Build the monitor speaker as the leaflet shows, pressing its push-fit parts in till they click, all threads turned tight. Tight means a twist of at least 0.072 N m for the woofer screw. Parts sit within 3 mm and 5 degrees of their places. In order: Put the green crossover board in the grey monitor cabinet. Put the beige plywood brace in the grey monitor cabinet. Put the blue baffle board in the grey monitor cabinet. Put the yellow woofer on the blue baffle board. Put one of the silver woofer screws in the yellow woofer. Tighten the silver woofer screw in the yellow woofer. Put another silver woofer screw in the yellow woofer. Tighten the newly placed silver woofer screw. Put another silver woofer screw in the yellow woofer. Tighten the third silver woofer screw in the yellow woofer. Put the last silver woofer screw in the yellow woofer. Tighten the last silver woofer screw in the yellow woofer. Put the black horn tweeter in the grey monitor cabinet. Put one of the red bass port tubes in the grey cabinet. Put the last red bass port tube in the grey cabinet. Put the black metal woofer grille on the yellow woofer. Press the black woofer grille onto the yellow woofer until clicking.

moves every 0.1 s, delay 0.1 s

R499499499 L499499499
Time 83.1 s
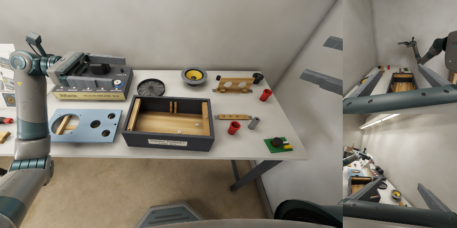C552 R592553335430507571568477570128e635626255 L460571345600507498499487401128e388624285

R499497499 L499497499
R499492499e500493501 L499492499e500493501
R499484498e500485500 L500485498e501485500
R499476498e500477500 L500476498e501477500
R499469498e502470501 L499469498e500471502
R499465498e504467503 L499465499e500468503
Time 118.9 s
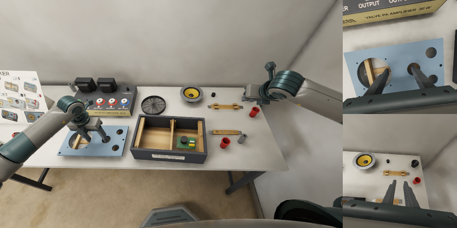C552 R590631372508582557599500487026e653582282 L404676341500600500600500499078e363613267

hold
hold
L499499499500500500466
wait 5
L500496499
L501490499
L504478499
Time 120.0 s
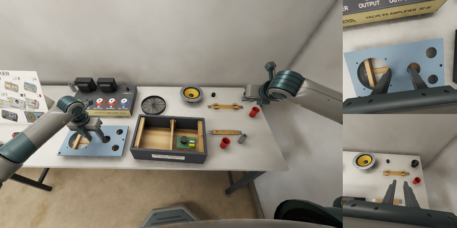C552 R591631372508582557599500487026e653582282 L404676341500600500600500499056e363613267

L509465499
L515451498e497482517
L522441498500501499500e492469525
L526435498e489456531
L528432497e488445536
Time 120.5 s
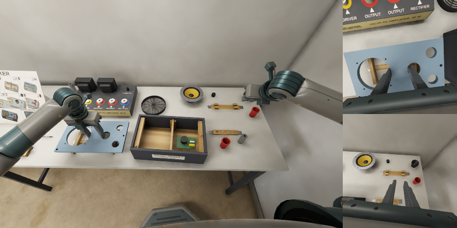C552 R591631372508582557599500487026e653582282 L408663341500600501600500498056e361608271

L530431497e490440537
L531430496499501500500e494435539
L533432496e498435538
L536436496e503434538
L542444496e512444539
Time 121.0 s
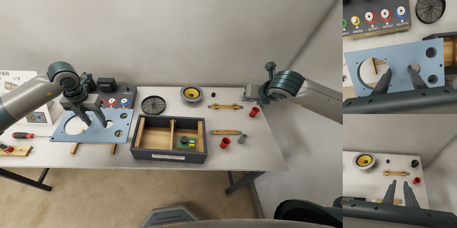C552 R591631372508582557599500487026e653582282 L420637340500600500600500497056e358586284

L549452496500501500500e520451541
L557463496e529462543
L564473495500502500500e538475545
L568484495e543479545
L570494494e548483544
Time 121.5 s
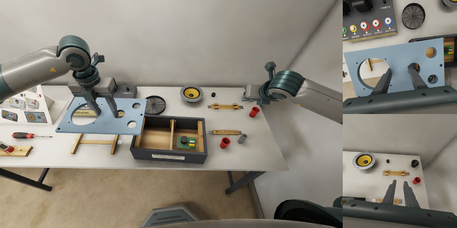C552 R591631372508582557599500487026e653582282 L439620339500600500600500496056e365568300

L569506495500502500500e551491541
L567516494
L563527495
L558536495500501499500
L554545495
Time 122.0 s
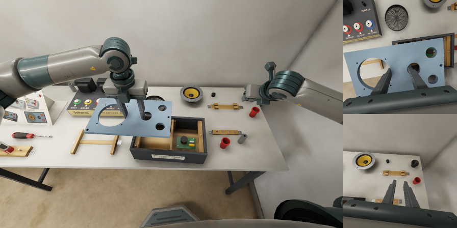C552 R590631372508582557599500487026e652582282 L466623338499600500600501494056e385565316

L549550496501501499500
L544550496
L539546496501501499500
L530536497
L521525497
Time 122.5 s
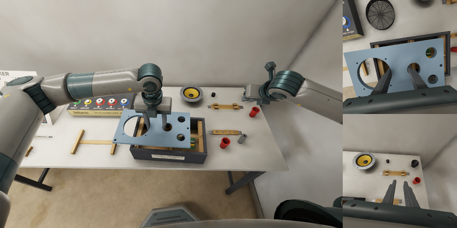C552 R590631372508582557599500487026e652582282 L485642336500600500600500493056e402578322

L511513498
L505505498
hold
L500499499
hold
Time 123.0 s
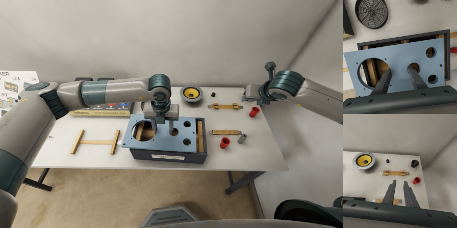C552 R590631372508582557599500487026e652582282 L491648336500600500600500493056e407583322

hold
L503499500
L508500502
L516502504
L522505506500501501500
L523506506
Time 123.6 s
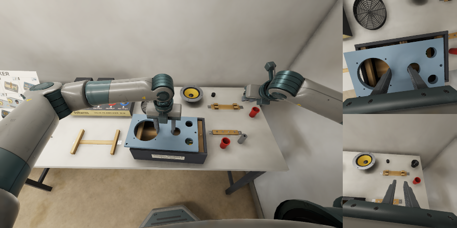C552 R590631372508582557599500487026e652582282 L494649337500600500600500493056e409583323

L520508506
L513509504501500500500
L507510501
L502512500
L500513499
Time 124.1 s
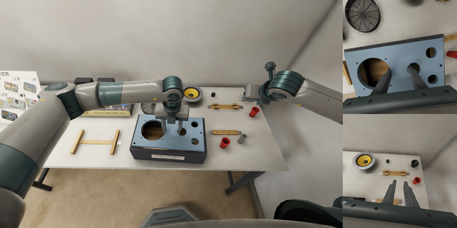C552 R590631372508582557599500487026e652582282 L501653339499600500600501492056e417585324

L499515499
L499515499
L499513499
L499513499
L499513499
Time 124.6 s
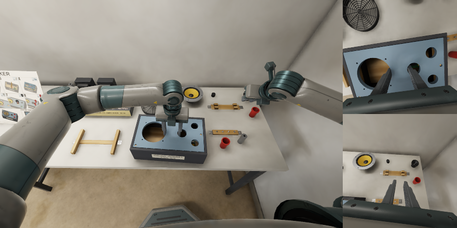C552 R590631372508582557599500487026e652582283 L501657340500600500600500492056e417588324

hold
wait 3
L499510499
L499507499
L499502499
L499498499
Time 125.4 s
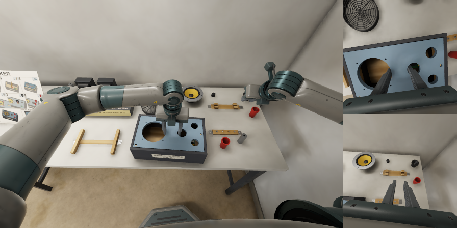C552 R590631373508582557599500487026e652582283 L501657340500600500600500492056e418588325

L499496499
hold
hold
hold
hold
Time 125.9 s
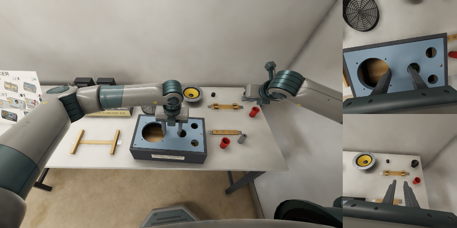C552 R590631372508582557599500487026e652582282 L501657339500600500600500492056e417587324

hold
L500496499500500500514
hold
L499498498
hold
hold
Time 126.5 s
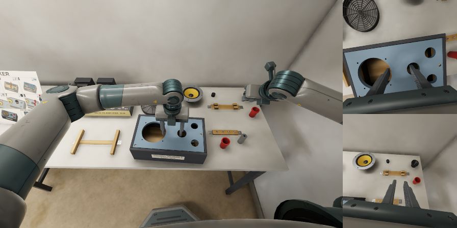C552 R590631372508582557599500487026e652582282 L501656339500600500600500492070e417587324

R497499500500499500500 L499497499
R496499500500498500500 L499493499500501500500
R491501502499494499500 L498487502500503500500
R486502504498490498500 L496482507501506500500
R479504508497485497500 L493479514502510499500
R473505510497481497500 L490478521502515498500
